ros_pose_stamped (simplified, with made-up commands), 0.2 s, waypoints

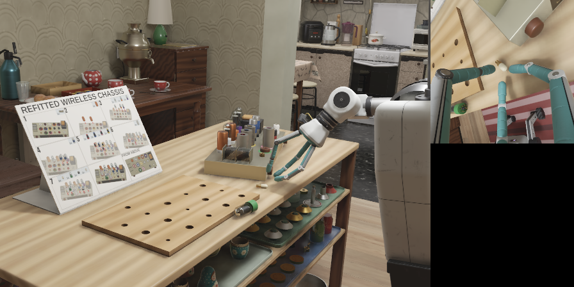R 506 -431 48, 55 32 -77, -67 -39 -63, 27, tips 0 -20 200, 17 10 199, -17 10 199. Base. Camera -106 875 548, 51 -81 -28, -84 -54 3
pose: {position: {x: 0.5059, y: -0.4307, z: 0.0484}, orientation: {x: -0.816, y: 0.469, z: -0.168, w: 0.292}}
gripper: {position: 0.0273}
thumb: {thumb_x: 0.0000, thumb_y: -0.0204, thumb_z: 0.1997}
index: {index_x: 0.0175, index_y: 0.0101, index_z: 0.1994}
middle: {middle_x: -0.0170, middle_y: 0.0098, middle_z: 0.1994}
base: {forward: 0.0000, left: 0.0000, turn_left: 0.000}

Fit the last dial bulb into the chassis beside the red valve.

pose: {position: {x: 0.5112, y: -0.4273, z: 0.0425}, orientation: {x: -0.816, y: 0.469, z: -0.168, w: 0.292}}
gripper: {position: 0.0274}
thumb: {thumb_x: 0.0000, thumb_y: -0.0206, thumb_z: 0.1997}
index: {index_x: 0.0175, index_y: 0.0096, index_z: 0.1995}
middle: {middle_x: -0.0173, middle_y: 0.0099, middle_z: 0.1995}
base: {forward: 0.0002, left: 0.0000, turn_left: 0.000}
